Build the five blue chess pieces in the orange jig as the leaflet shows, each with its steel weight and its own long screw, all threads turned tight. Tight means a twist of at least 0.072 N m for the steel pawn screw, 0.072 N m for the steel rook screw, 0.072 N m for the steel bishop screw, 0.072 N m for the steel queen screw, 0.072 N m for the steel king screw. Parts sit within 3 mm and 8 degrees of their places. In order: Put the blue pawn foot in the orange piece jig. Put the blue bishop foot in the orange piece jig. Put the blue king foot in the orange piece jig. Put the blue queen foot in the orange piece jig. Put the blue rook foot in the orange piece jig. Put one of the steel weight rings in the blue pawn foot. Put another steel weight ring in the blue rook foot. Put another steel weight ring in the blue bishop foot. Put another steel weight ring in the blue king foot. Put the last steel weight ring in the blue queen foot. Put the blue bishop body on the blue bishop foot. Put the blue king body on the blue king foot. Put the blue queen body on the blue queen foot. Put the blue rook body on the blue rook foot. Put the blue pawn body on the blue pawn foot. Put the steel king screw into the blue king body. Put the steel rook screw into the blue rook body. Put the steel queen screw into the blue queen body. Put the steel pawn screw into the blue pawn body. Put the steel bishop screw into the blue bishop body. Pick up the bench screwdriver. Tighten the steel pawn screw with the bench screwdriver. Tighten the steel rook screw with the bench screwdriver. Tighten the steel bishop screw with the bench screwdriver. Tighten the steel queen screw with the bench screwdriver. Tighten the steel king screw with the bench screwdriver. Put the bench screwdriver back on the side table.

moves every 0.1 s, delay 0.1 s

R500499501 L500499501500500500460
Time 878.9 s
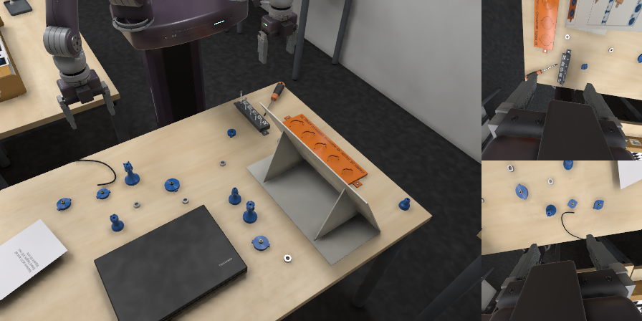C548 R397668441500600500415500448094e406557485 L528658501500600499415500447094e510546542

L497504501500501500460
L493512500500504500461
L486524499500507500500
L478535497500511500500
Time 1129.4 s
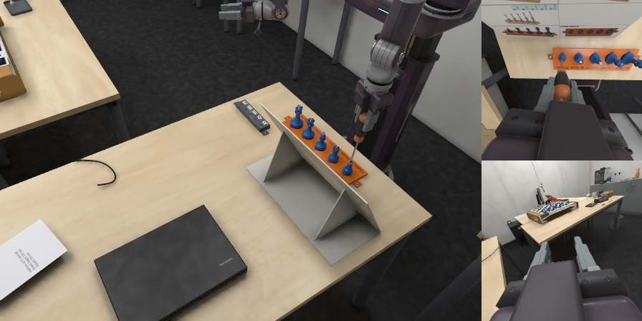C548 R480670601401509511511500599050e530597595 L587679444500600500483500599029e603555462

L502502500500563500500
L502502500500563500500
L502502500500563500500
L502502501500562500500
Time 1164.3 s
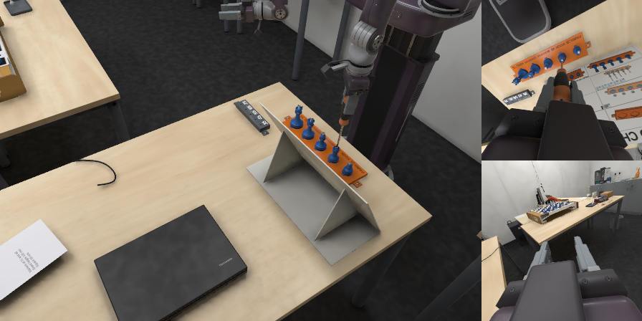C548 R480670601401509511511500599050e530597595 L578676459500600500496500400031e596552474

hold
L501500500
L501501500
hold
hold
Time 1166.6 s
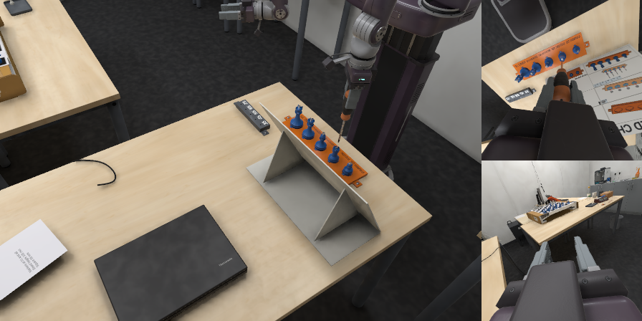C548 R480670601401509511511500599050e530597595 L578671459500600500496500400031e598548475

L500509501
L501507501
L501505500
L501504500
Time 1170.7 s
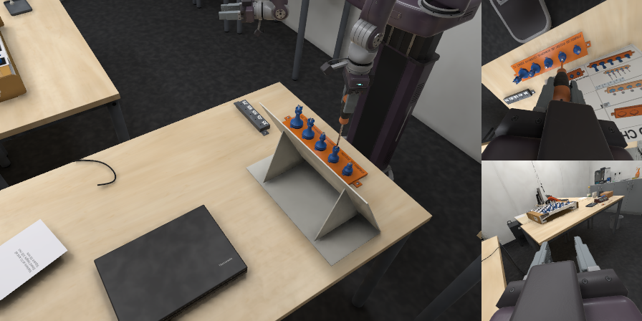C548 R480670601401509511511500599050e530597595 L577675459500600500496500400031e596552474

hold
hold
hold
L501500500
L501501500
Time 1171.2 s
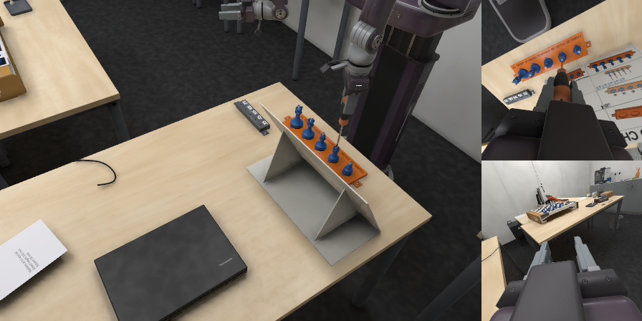C548 R480670601401509511511500599050e530597595 L577676459500600500496500400031e596552474

hold
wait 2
L501500500
L501501500
hold
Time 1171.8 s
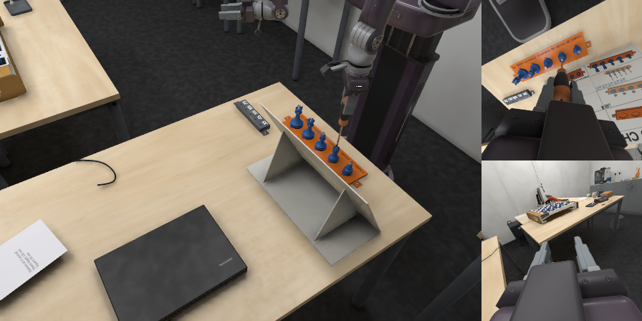C548 R480670601401509511511500599050e530597595 L577676459500600500496500400031e596553474

hold
hold
L501501500
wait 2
L502501500500525501500
L503502500500550501500
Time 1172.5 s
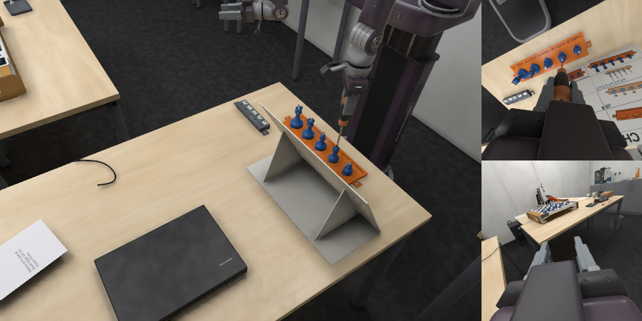C548 R480670601401509511511500599050e530597595 L577677459500600500492500400031e596553473

L503502499500561500500
L503501499500561500500
L502501500501562500500
L502502500501563500500
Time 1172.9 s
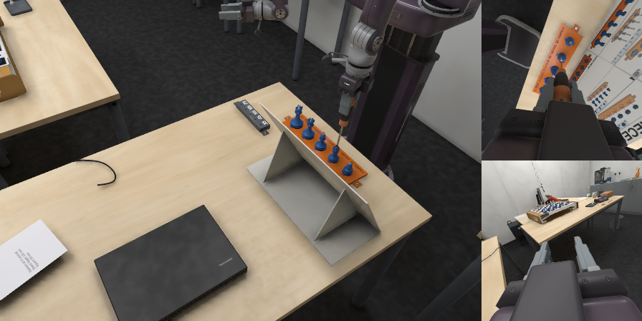C548 R480670601401509511511500599050e530597595 L578677459500600500419500441031e596553473

L501502500500562500500
L501501500500562500500
L501500500501562500508
L502500500501562500500
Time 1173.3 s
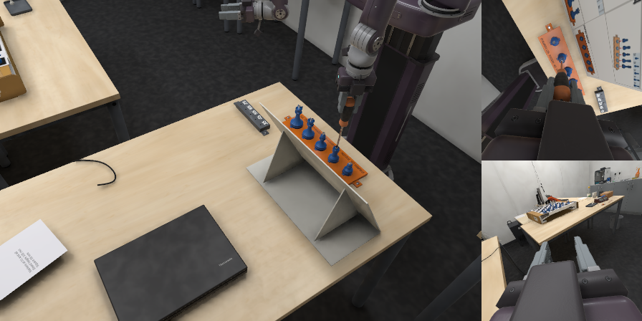C548 R480670601401509511511500599050e530597595 L578677459500600500404500527030e596553473

L501500500500561500500
L501500500500562500500
L501500500500562500500
L501500500501561500500
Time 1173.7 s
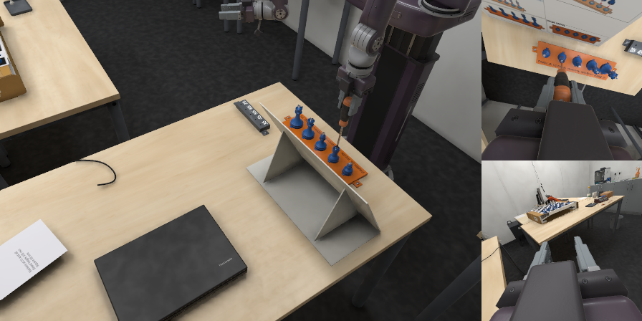C548 R480670601401509511511500599050e530597595 L578677459500600500461500592030e595553473

L501500500501562500500
L502500499500563500500
L502500500500562501500
L501500500500561501500
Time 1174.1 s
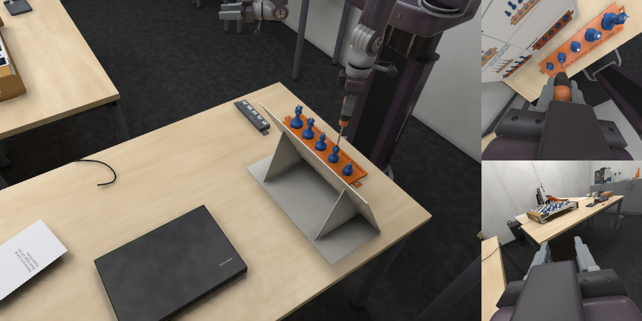C548 R480670601401509511511500599050e530597595 L578677459500600500548500588030e595553473

L501501500500562500500
L501501500500562500500
L501500500501562500500
L501500500501556500500
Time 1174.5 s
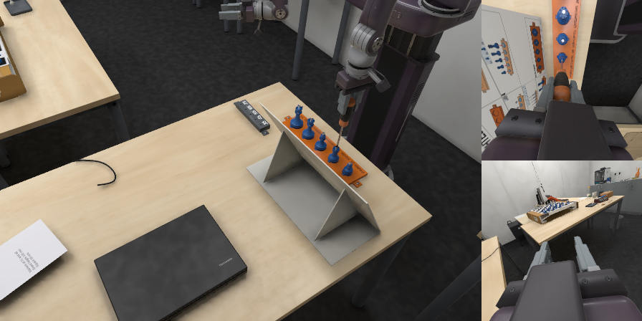C548 R480670601401509511511500599050e530597595 L578677459500600500598500517030e595553473

L502496500
L502491500500500501500
L501492500499470500500
L501496500500450500500
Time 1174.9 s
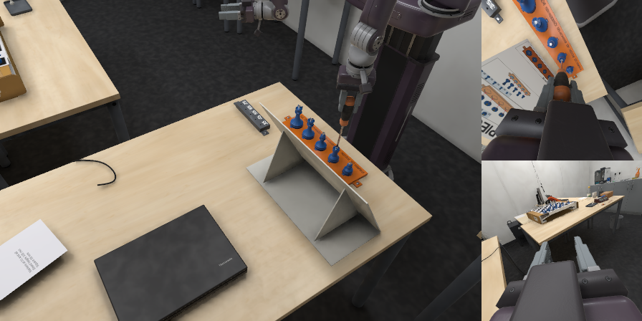C548 R480670601401509511511500599050e530597595 L578675459500600500599500488030e596551473

L501499500500441500500
L501499500500440500500
L501499500500440500500
L501499500500440500500
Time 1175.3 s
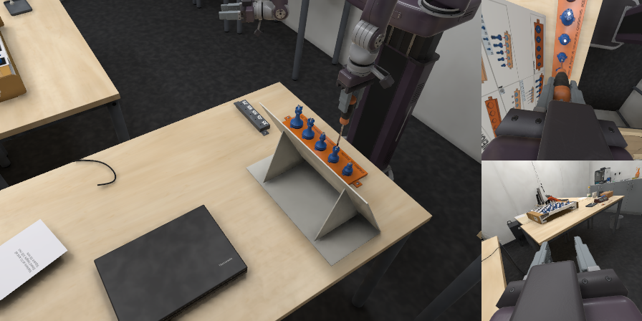C548 R480670601401509511511500599050e530597595 L578675459500600500575500566030e596551473

L501499500500439500500
L501499500500439499500
L501499500500439499500
L501500500499439500500
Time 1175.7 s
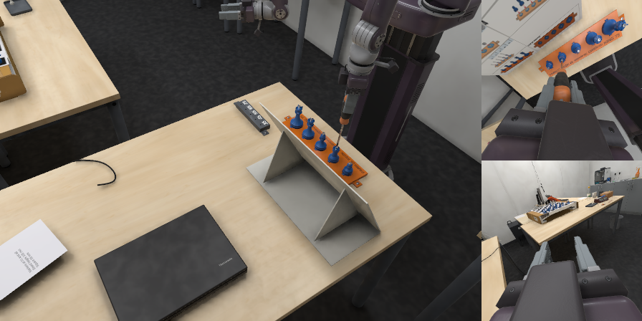C548 R480670601401509511511500599050e530597595 L578675459500600500497500600030e596551473

L501500500499440500500
L501499501500440500500
L501499500500440500500
L501499500500438500500
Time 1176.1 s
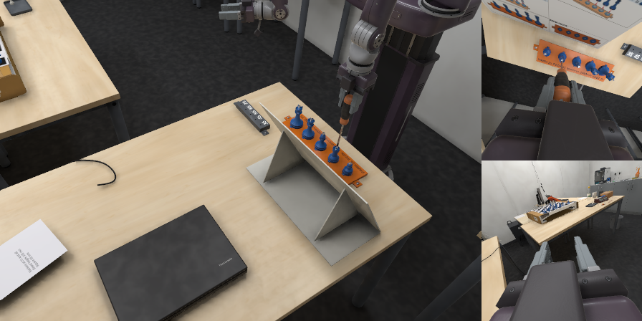C548 R480670601401509511511500599050e530597595 L578675459500600500422500562030e596551473

L501499500499439500500
L501499500499440500500
L502499500499440500500
L502499500500439501500
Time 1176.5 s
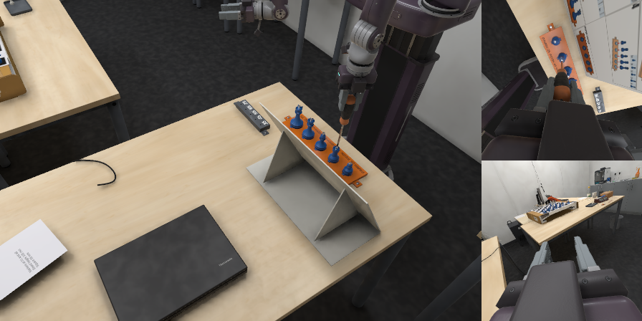C548 R480670601401509511511500599050e530597595 L578675459500600500402500479030e596551474

L501499500500439501500
L501499500500440500500
L501499500499439500500
L501499500499444500500
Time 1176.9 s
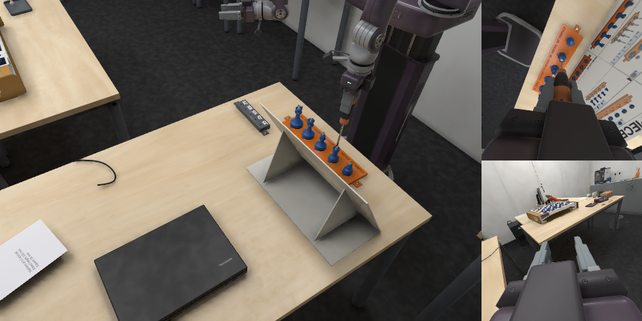C548 R480670601401509511511500599050e530597595 L578675459500600500455500411030e596551473

L501499500500464500500
L501499500
L501499500500498500500
hold
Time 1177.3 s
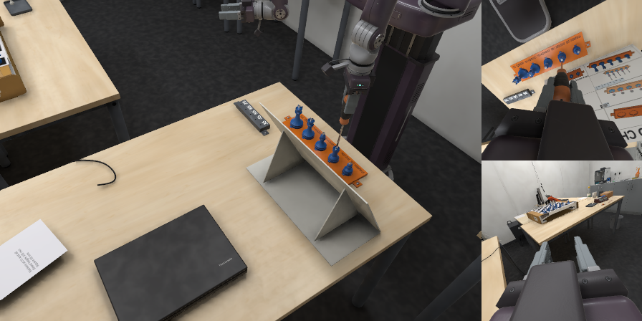C548 R480670601401509511511500599050e530597595 L578675459500600500496500400030e596551474

hold
L501504501
L501508501500504500500
L502507501500525500500
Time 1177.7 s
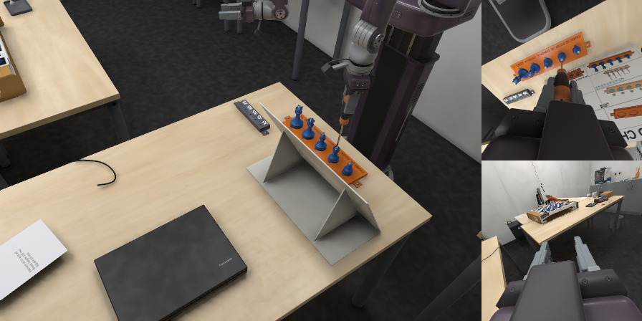C548 R480670601401509511511500599050e530597595 L578676459500600500495500400030e595553473

L502502500500548500500
L502500500500560500500
L501500500501562500500
L501500500501562500500
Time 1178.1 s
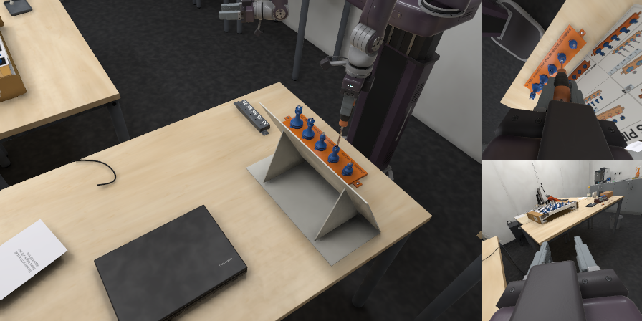C548 R480670601401509511511500599050e530597595 L578677459500600499434500425030e595553473

L502500500501561500500
L502500500501561501500
L501500500501562500500
L501500500500562500500
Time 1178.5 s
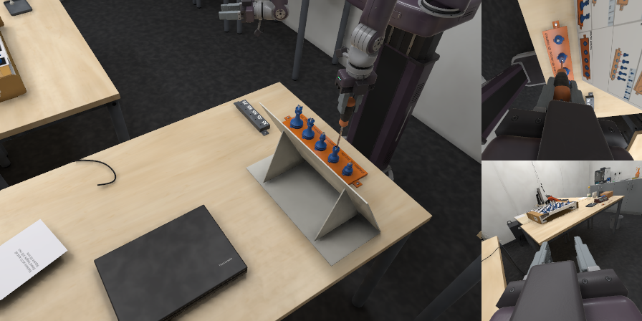C548 R480670601401509511511500599050e530597595 L578677459500600500400500505030e595553473

L501501500500562500500
L501501500500561500500
L501500500501562500500
L502501500501562500500
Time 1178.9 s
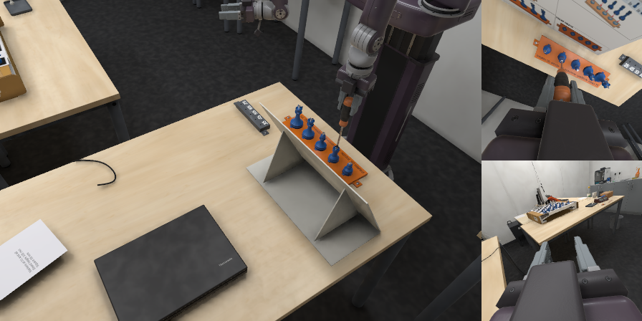C548 R480670601401509511511500599050e530597595 L578677459500600500441500581030e595553473

L502501499500563500500
L501500500500562500500
L501500500501562500500
L501501500501562500500
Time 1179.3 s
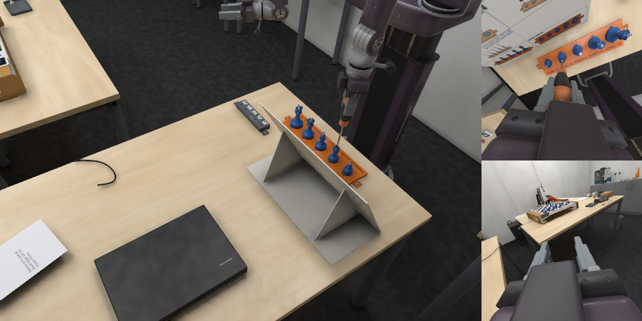C548 R480670601401509511511500599050e530597595 L578677459500600500527500596030e595553473

L502501500501562501500
L502500500500562501508
L501500500500562501500
L501501500500562500500
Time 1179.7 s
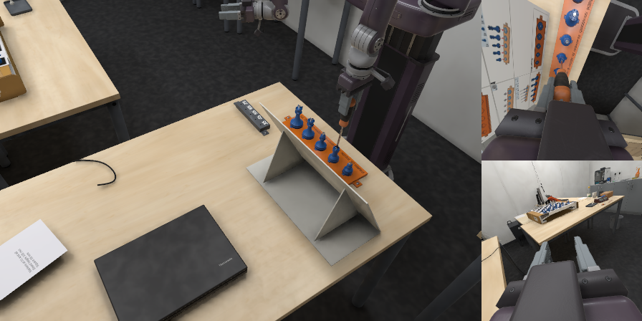C548 R480670601401509511511500599050e530597595 L578677459500600500592500539029e595553472

L501500500500557500500
L501496500
L501491500500500500500
L501492499500470500500
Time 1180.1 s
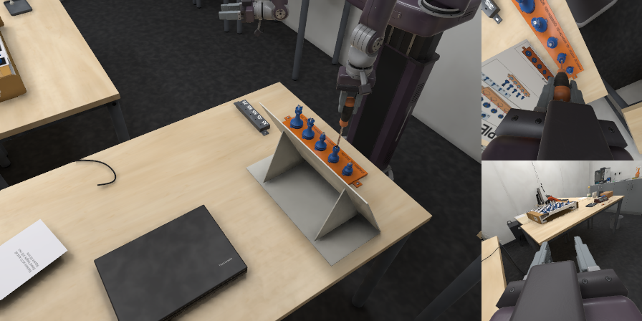C548 R480670601401509511511500599050e530597595 L578677459501600500598500479029e595552473

L501496500500450500500
L501499500500441500500
L501499500499440500500
L501499500499439500500
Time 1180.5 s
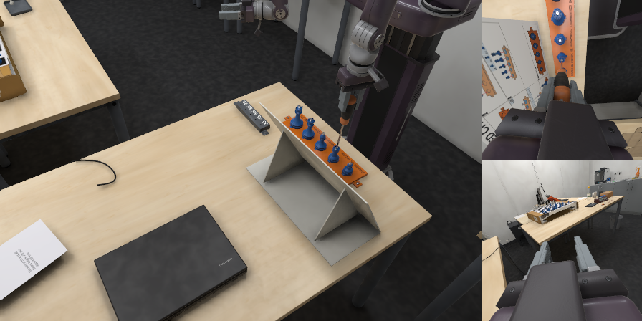C548 R480670601401509511511500599050e530597595 L578675459500600500588500548029e596551473

L501499501500439500500
L501499500500440500500
L501499500500440500500
L501499500500439500500
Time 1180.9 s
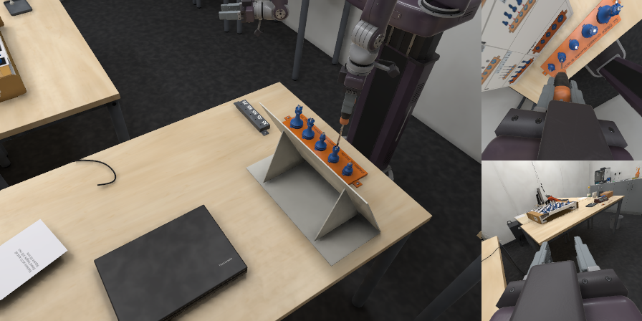C548 R480670601401509511511500599050e530597595 L578675459500600500519500598029e596551473

L501499500500440500500
L501499500500440500500
L501499500500439500500
L502499500500439500500
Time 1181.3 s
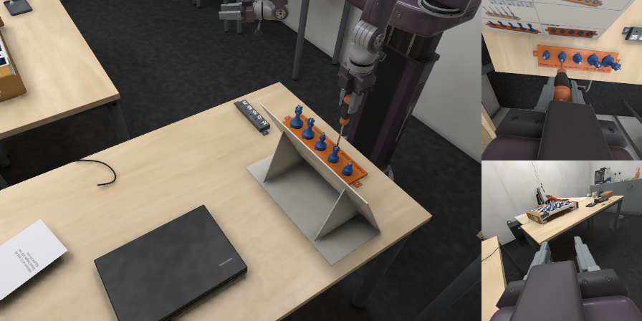C548 R480670601401509511511500599050e530597595 L578675459500600500436500577029e596551473

L502500500499440500500
L501500500499439500500
L501499501500440500500
L501499500500440500500
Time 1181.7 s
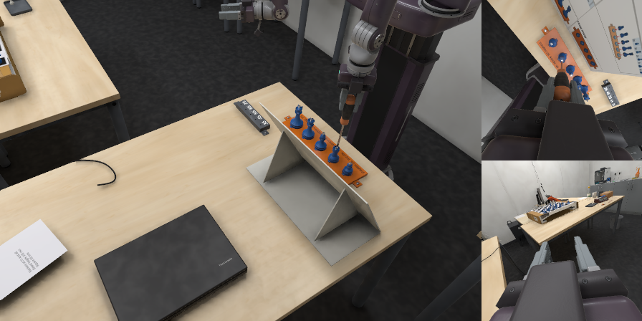C548 R480670601401509511511500599050e530597595 L578675459500600500400500500029e596551473

L501499500500439500500
L501499500499439500500
L501499500499440500500
L501499500499440500500
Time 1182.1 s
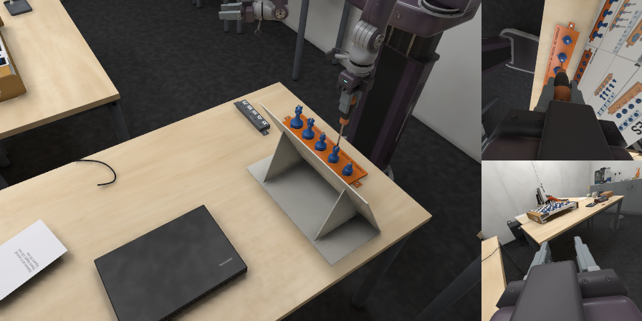C548 R480670601401509511511500599050e530597595 L578675459500600500436500423029e596551473

L501499500500444500500
L501499500500464500500
L502499500500486500500
hold
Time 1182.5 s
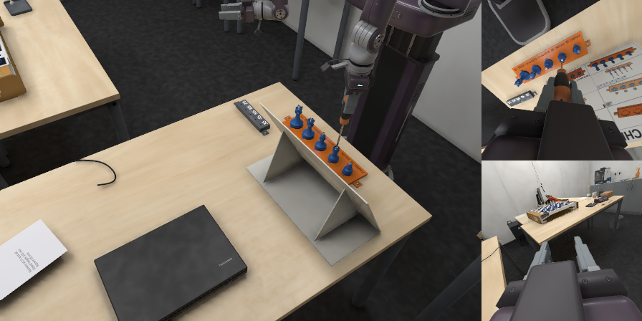C548 R480670601401509511511500599050e530597595 L578675459500600500495500400029e596551473

hold
L500506500
L499511499500505500500
L500509499500525500500
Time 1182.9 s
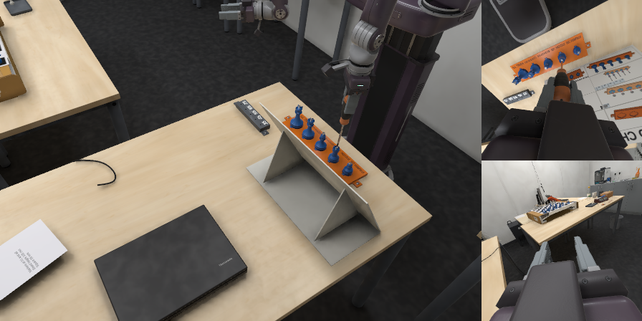C548 R480670601401509511511500599050e530597595 L578677459501600500496500400029e595554473

L501503500500547501500
L502503500500559501500
L502503500500563501500
L501503499500563500500
